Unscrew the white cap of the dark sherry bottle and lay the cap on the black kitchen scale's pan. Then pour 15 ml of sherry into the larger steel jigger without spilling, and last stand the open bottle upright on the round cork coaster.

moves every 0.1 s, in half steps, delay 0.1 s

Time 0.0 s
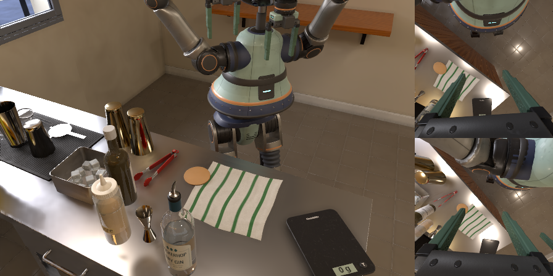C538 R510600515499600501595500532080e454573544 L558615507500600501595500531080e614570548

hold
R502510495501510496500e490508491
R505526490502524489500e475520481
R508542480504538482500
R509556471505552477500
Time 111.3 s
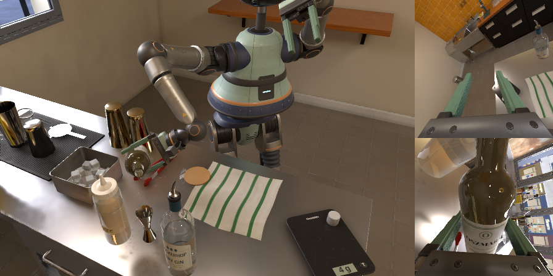C538 R437670439412542480453421540076e452604495 L555576432502548412422556529052e593579536

R570490482473484488500
R586496479479478488500
R594500478482476489500e522498484
R600500478482474491500
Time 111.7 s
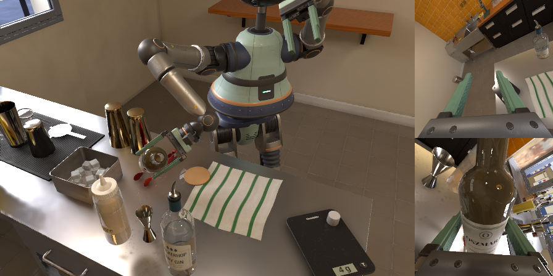C538 R455671434421544458440434544076e454603494 L555576432502548412422556529052e593579536

R599496481480474492500
R592490483480476490500
R580488487479476488500
R570490489478476486500
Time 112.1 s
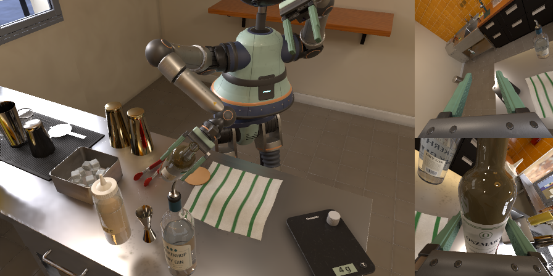C538 R472670430432542440428444542076e461602491 L556576432502548412422556529052e593579537

R562494489480476484500
R556496489480476484500
R551496489480476486500
R549498490480476486500e492516496
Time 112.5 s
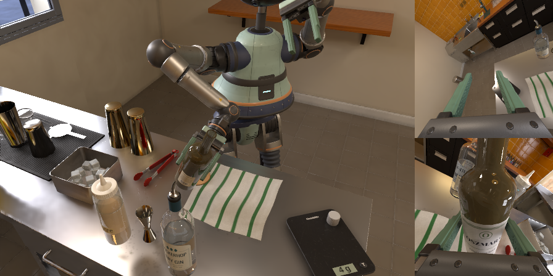C538 R484670427450538422415460535076e461602490 L556576432502548412422556529052e593579537

R551496489480474486500
R551496489481474487500
R549494490483472489500
R551496489483470489500
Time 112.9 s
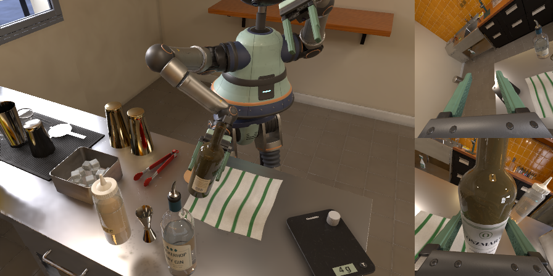C538 R495671424471530409406474521076e459606489 L556576432502548412422556529052e593579537

R550494487485470488500
R552492486488470489500
R550490485492468490500
R547488484496466489500
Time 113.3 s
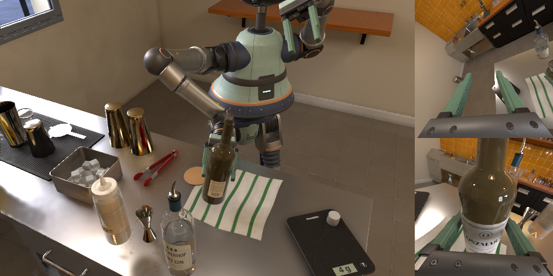C538 R506671421495524403401485501076e457608489 L556576432502548412422556529052e593579537

R543488483502468487500
R540488482508468487500
R537498483509470489500
R529510486507474489500
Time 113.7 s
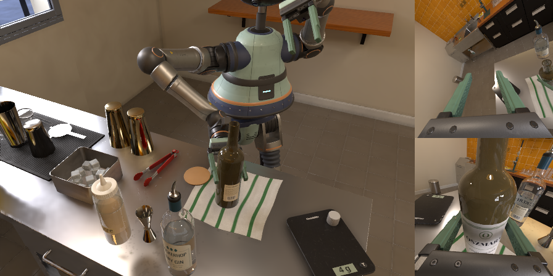C538 R515671417521527406403496477076e451609493 L556576432502548412422556529052e593579537

R519522494504484494500
R509522497501492497500
R504520501
R500516500
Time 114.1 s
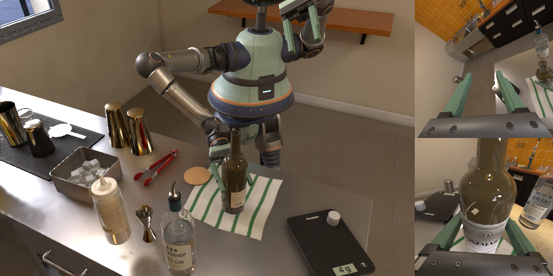C538 R518677416529529409405500469076e450613492 L556576432502548412422556529052e593579537

R501512502
R499510503
R501506502
R501504502e509498495
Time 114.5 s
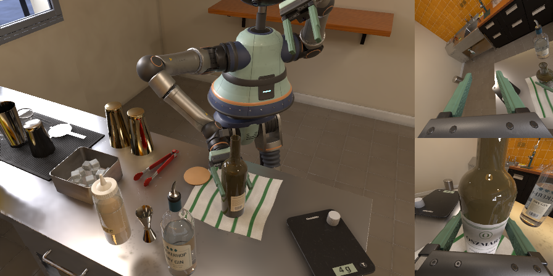C538 R518681416529528409405500469076e451615491 L556576432502548412422556529052e593579537

Re508494497
hold
hold
hold
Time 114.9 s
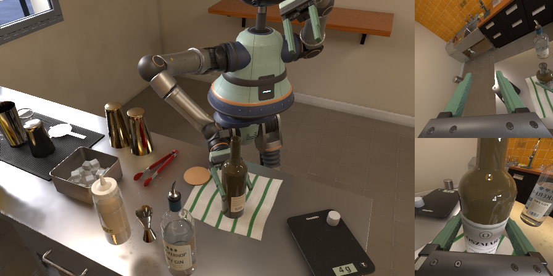C538 R518681416529528409405499469076e452614490 L556576432502548412422556529052e593579537

R498502501499500498510
hold
R499504503500500500500
R501504502
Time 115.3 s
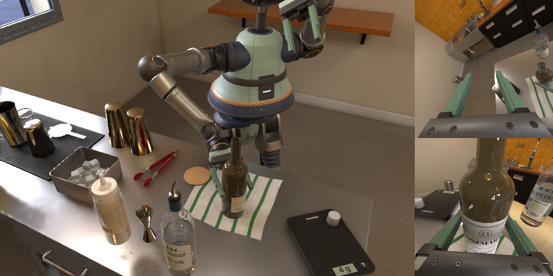C538 R518681416530527409405500469080e452615490 L556576433502548412422556529052e593579537

hold
hold
hold
hold
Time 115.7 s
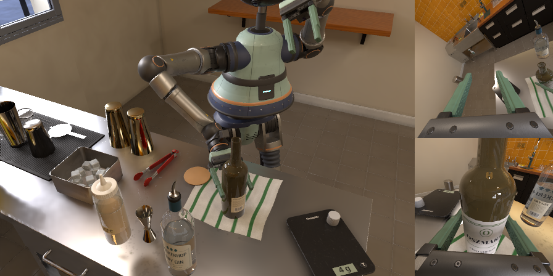C538 R518681416530528409405500469080e452615490 L556576433502548412422556529052e593579536

R497502499
hold
hold
hold
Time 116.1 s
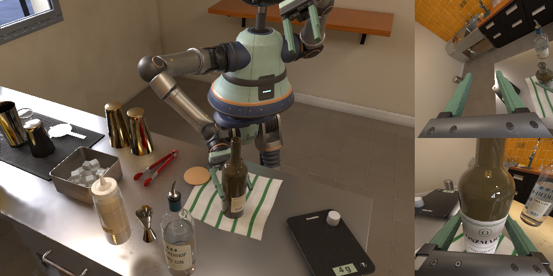C538 R518681416530528409405500469080e452615490 L556576433502548412422556529052e593579536

R495494516
R490488533
R485482549
R480482560
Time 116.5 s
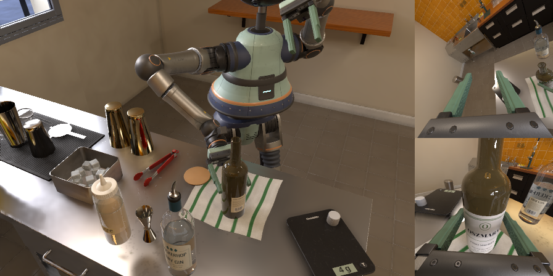C538 R516679422530528409405500469080e447615494 L556576433502548412422556529052e593579537

R478486558501500502500
R474492555501500504464e461502541
R468510543505498509500
R458530527510496516500
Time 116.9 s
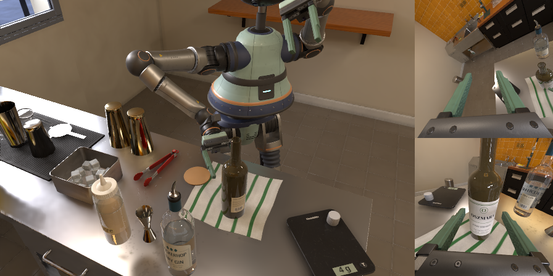C538 R510678434529530409405497469070e438615504 L556576433502548412422556529052e593578537

R446546508515498520500
R434552493520502521500
R419540473518514515500
R407524458513526508500e513468500
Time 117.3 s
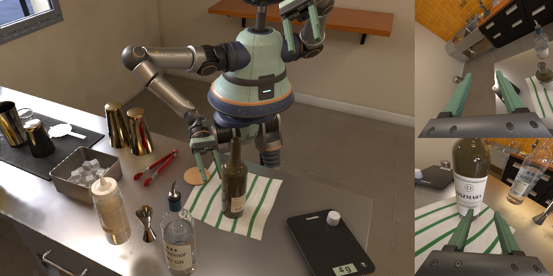C538 R496687433522545413405488470044e436612509 L556576433502548412422556529052e594578537

R403512446511534501500
R405504439511538494500
R405498437511540490500
R406498441510538486500
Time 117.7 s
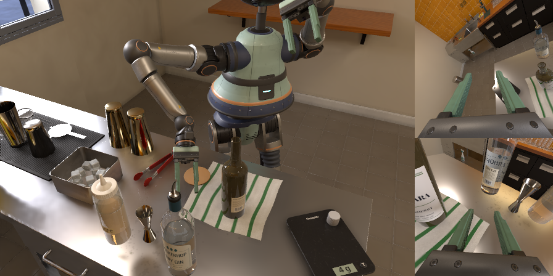C538 R474689420499552415400493496044e439607507 L556576433502548412422556529052e593579537

R412498446508536487500
R418496452507534489500
R435494465506528494500
R459496480504518499500
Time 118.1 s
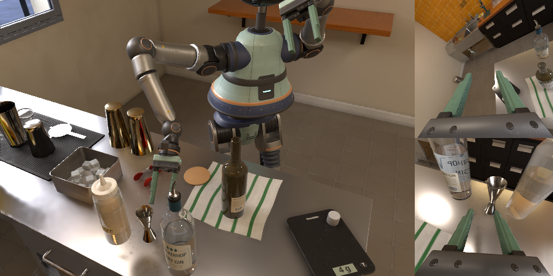C538 R457688410483557420402500520044e443604504 L556576433502548412422556529052e593579537

R480496490
hold
hold
R500500500
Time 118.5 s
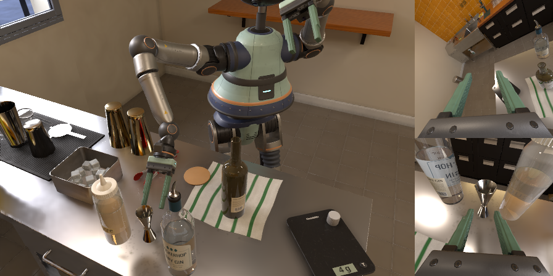C538 R454688409480558421403500524044e445603503 L556576433502548412422556529052e593579537

R499502498
R496508489500502500500
R492516477
R491522467
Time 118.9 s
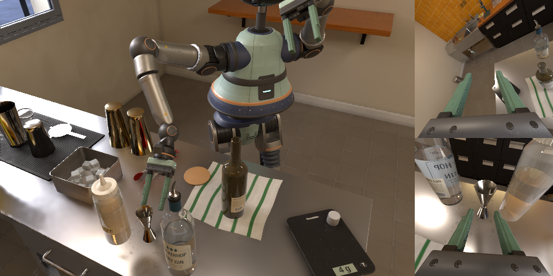C538 R453689407479557421403500525044e445605501 L556576433502548412422556529052e593579537

R490526463
R492524465
R491522467
R492522469
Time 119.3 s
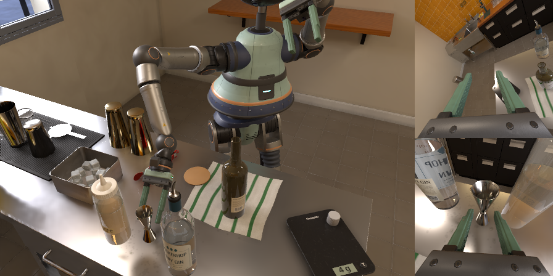C538 R451695399479557421403499525044e449610495 L556576433502548412422556529052e593579537

R492522471
R495518472
R496516476
R495510487
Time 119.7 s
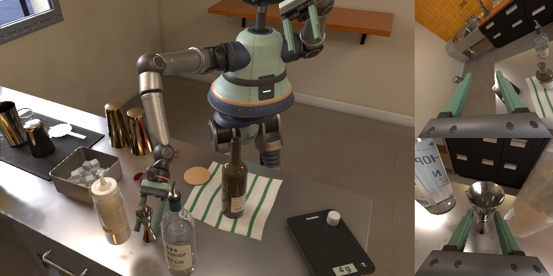C538 R450699393480557421403499525044e452615491 L556576433502548412422556529052e593579537

hold
hold
R501500502500500500460
R500500500500500500460
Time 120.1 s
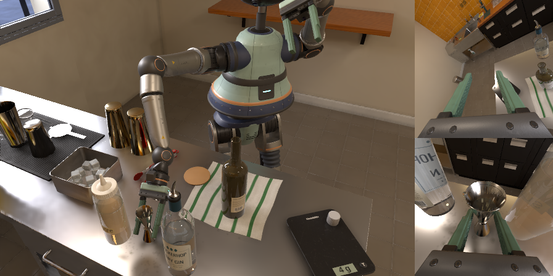C538 R450700392480557421403500524040e452615490 L556576433502548412422556529052e593579537

R500500500500500500460
hold
hold
R500500500
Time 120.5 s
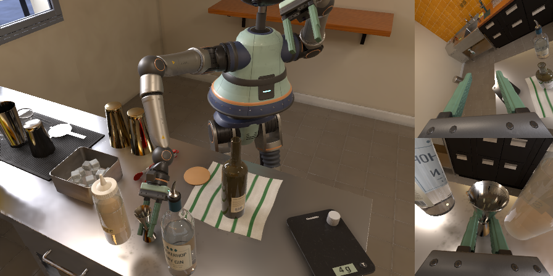C538 R450700392480557421403500524019e452615490 L556576433502548412422556529052e593579537

R500498500
R500492500
R500484500
R500476500
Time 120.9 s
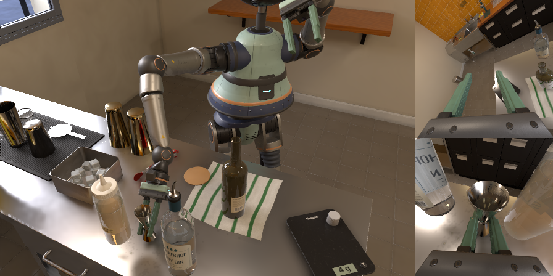C538 R450698392480557421403500525018e452614491 L556576433502548412422556529052e593579537

R500474500
R500482500
hold
hold
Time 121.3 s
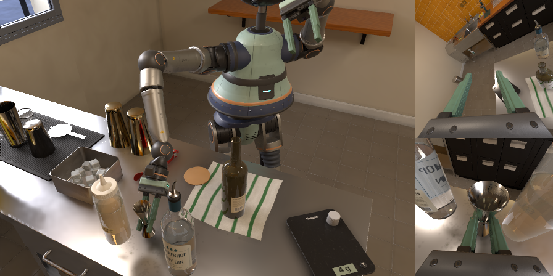C538 R450694392480558421403500524018e453611491 L556576433502548412422556529052e593579537

R504488501500498500500
R511476501498496501500
R525468504497490503500
R539468508496484508500
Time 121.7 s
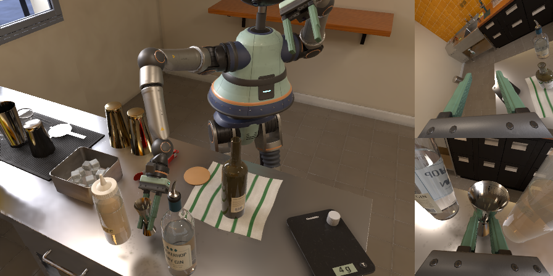C538 R453689393483556419402498519018e452608493 L556576433502548412422556529052e593579537

R554468511493478511500
R568466513489472512500
R572456511485474511500
R571446510480480511500
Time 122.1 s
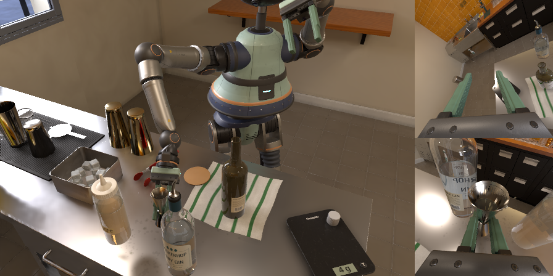C538 R466682395493549413400491503018e449606497 L556576433502548412422556529052e593579537

R569440510477484512500
R563438510477486514500
R554438511487488517500
R549440508494490521500
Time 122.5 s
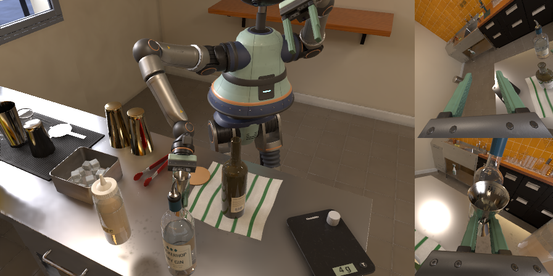C538 R480669397499536407402480494018e450602499 L556576433502548412422556529052e593579537

R551440508501482521500
R556438508504474518500
R558436510503468514500
R556440510502466512500
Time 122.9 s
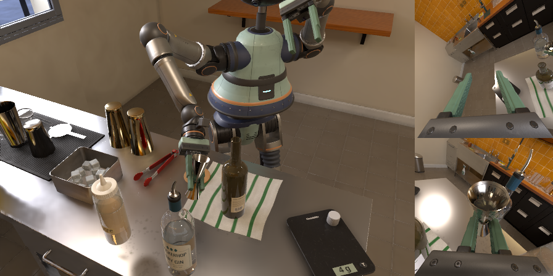C538 R491656399510537408408467477018e455590503 L556576433502548412422556529052e593579537

R552444510502468512500
R548450509498472513500
R541460509493476515500
R535468509489480517500
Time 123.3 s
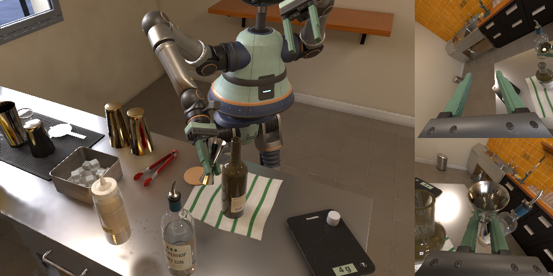C538 R502645400526538411419458459018e457585507 L556576433502548412422556529052e593579537

R529478509484486520500
R522484509480490522500e496504499
R515492506483494518500e490512495
R505500502487498511500e489514493
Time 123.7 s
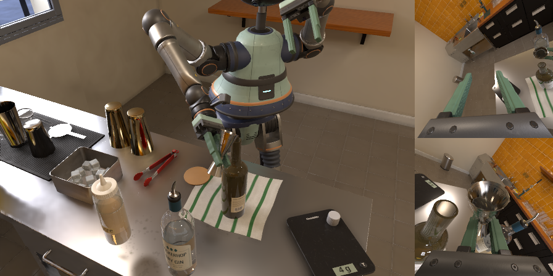C538 R507642402528531409430442458018e456585508 L556576433502548412422556529052e593579537

R501502502491500505500
hold
hold
hold
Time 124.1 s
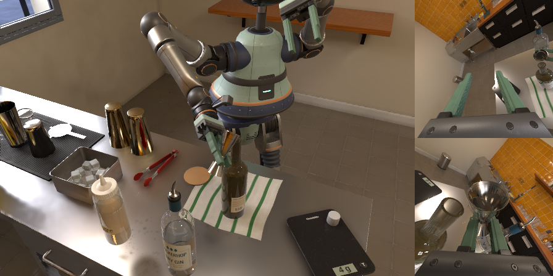C538 R507642402528528408432438460018e456586507 L556576433502548412422556529052e593579537

hold
hold
hold
hold
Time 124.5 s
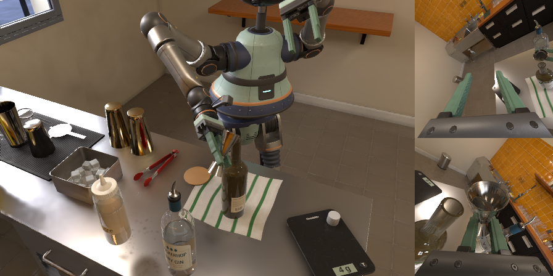C538 R507642402528529408432438460018e456586507 L556576433502548412422556529052e593579537

hold
hold
hold
hold
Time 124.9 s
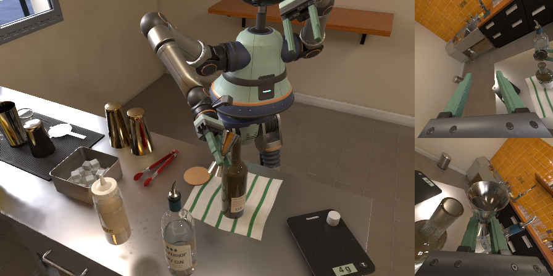C538 R507642402527529408432439460018e456586507 L556576433502548412422556529052e593579537

hold
hold
hold
hold
